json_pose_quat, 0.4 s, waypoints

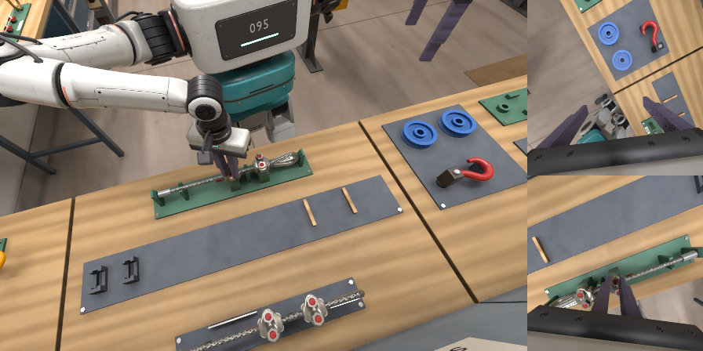R 344 -190 91, 0 0 -100, -61 -79 0, 19. L 326 327 300, 0 0 -100, 88 -47 0, 128. Base. Camera 683 -216 646, -46 16 -87, 42 91 -5
{"right": {"position": [0.344, -0.190, 0.091], "rotation": [0.001, 0.946, -0.324, 0.003], "gripper": 0.019}, "left": {"position": [0.326, 0.327, 0.300], "rotation": [0.001, 0.858, 0.513, -0.002], "gripper": 0.128}, "base": [0.000, 0.000, 0.000]}

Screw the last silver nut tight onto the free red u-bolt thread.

{"right": {"position": [0.345, -0.190, 0.091], "rotation": [0.001, 0.948, -0.319, 0.003], "gripper": 0.034}, "left": {"position": [0.327, 0.327, 0.300]}}
